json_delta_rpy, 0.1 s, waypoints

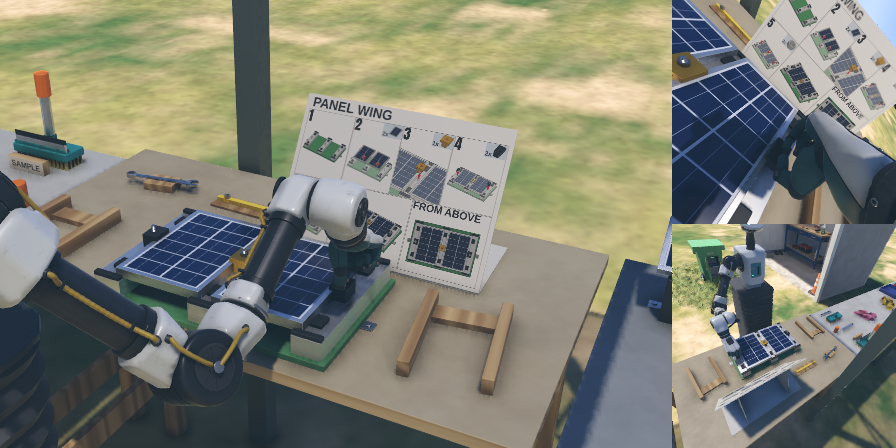R 553 -395 72, -1 0 -100, 98 17 -1, 1, tips 18 35 105, 18 58 108, 7 43 69, -10 40 61, -21 40 55. Base. Camera -528 -885 811, 80 38 -47, 44 -90 2

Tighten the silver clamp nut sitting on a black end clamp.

{"arm": {"position": {"x": -0.9, "y": 1.8, "z": 0.0}, "rotation": {"roll": -0.1, "pitch": 0.0, "yaw": -40.9}, "grip": 0.00, "thumb": {"thumb_x": 0.9, "thumb_y": 4.3, "thumb_z": -2.0}, "index": {"index_x": 0.9, "index_y": -6.5, "index_z": -3.6}, "middle": {"middle_x": 0.0, "middle_y": 0.0, "middle_z": -3.5}, "ring": {"ring_x": 0.0, "ring_y": 0.0, "ring_z": -2.1}, "little": {"little_x": 0.0, "little_y": 1.0, "little_z": -1.8}}, "base": {"forward": -0.1, "left": 0.0, "turn_left": 0.0}}
